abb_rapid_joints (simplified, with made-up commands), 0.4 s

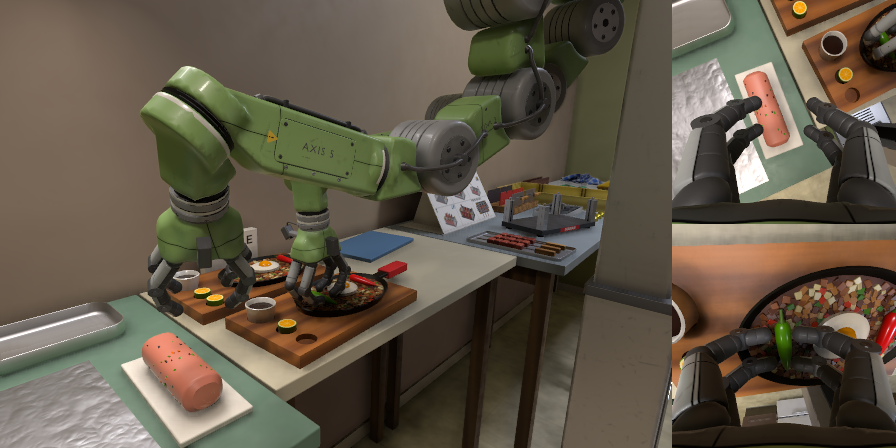R joints -63 42 17 21 144 104 -61, 345 279 37, 0 -12 -99, 2 -99 12, 19, tips 18 -19 130, 18 16 130, -18 15 130, -18 -16 130. L joints 78 -16 69 51 85 -140 50, 285 552 149, 45 -21 -86, -43 -90 0, 49, tips 18 33 147, 18 -33 147, -18 -33 147, -18 33 146. Torso joints 833. Base. Camera -191 801 365, 67 -70 -23, -72 -69 1
T_ROB_R: MoveAbsJ [-62.5,41.8,17.1,20.9,144.1,103.6,-60.8], v10, fine, tool0;
T_ROB_R: g_MoveTo 19.4;
T_ROB_R: Set_thumb [18.2,-19.2,130.0];
T_ROB_R: Set_index [18.4,16.2,129.9];
T_ROB_R: Set_middle [-18.4,15.3,129.9];
T_ROB_R: Set_ring [-18.4,-15.6,130.1];
T_ROB_L: MoveAbsJ [77.6,-15.7,69.1,51.2,85.2,-140.0,50.3], v10, fine, tool0;
T_ROB_L: g_MoveTo 49.2;
T_ROB_L: Set_thumb [18.4,32.6,147.0];
T_ROB_L: Set_index [18.4,-32.6,146.7];
T_ROB_L: Set_middle [-18.4,-33.1,146.5];
T_ROB_L: Set_ring [-18.4,33.1,146.5];
Set_torso [833.0];
Set_base [0.0,0.0,0.0];

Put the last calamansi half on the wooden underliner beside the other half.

T_ROB_R: MoveAbsJ [-57.8,30.6,33.7,24.5,138.8,116.5,-67.1], v200, fine, tool0;
T_ROB_R: g_MoveTo 37.4;
T_ROB_R: Set_thumb [18.2,-27.4,130.9];
T_ROB_R: Set_index [18.4,26.4,129.9];
T_ROB_R: Set_middle [-18.4,26.6,129.9];
T_ROB_R: Set_ring [-18.4,-26.8,130.2];
T_ROB_L: MoveAbsJ [77.5,-15.8,69.2,51.3,85.2,-140.0,50.4], v10, fine, tool0;
T_ROB_L: g_MoveTo 49.3;
T_ROB_L: Set_thumb [18.4,32.2,146.9];
T_ROB_L: Set_index [18.4,-32.7,146.6];
T_ROB_L: Set_middle [-18.4,-32.8,146.5];
T_ROB_L: Set_ring [-18.4,33.5,147.3];
Set_base [0.2,-0.2,0.0];
